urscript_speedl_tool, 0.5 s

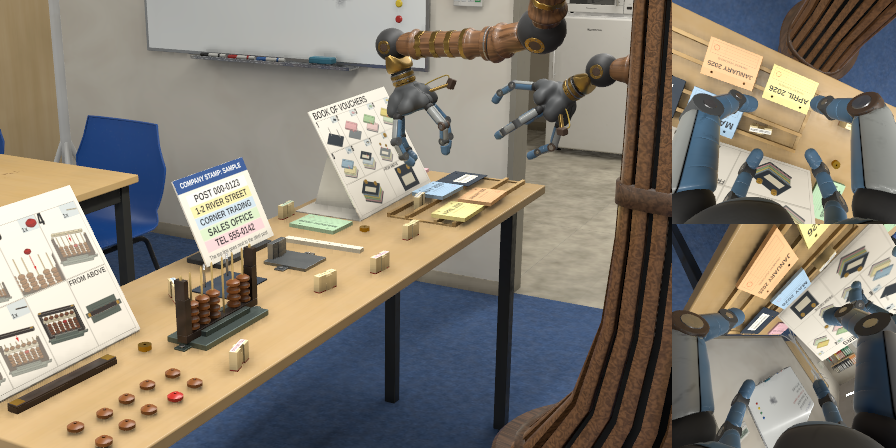R 461 570 2722, -66 59 47, -51 -81 29, 149, tips 0 -84 178, 84 0 179, 0 84 179, -84 0 179. L 226 611 2617, 32 94 -14, 56 -31 -77, 105, tips 0 63 179, 62 0 179, 0 -62 179, -62 0 179. Base. Camera 772, 0 29 96, 100 1 0

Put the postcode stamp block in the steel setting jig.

speedl(in_tool([0.000, 0.000, 0.000, 0.00, 0.00, 0.00]), a=5) # right
rq_move(60) # right
set_thumb([0.000, 0.000, 0.000]) # right
set_index([0.000, 0.000, 0.000]) # right
set_middle([0.000, 0.000, 0.000]) # right
set_ring([0.000, 0.000, 0.000]) # right
speedl(in_tool([0.034, -0.069, 0.123, -0.08, 0.04, 0.43]), a=5) # left
rq_move(117) # left
set_thumb([0.000, 0.000, 0.000]) # left
set_index([0.000, 0.000, 0.000]) # left
set_middle([0.000, 0.000, 0.000]) # left
set_ring([0.000, 0.000, 0.000]) # left
set_base([0.000, 0.000, 0.000])
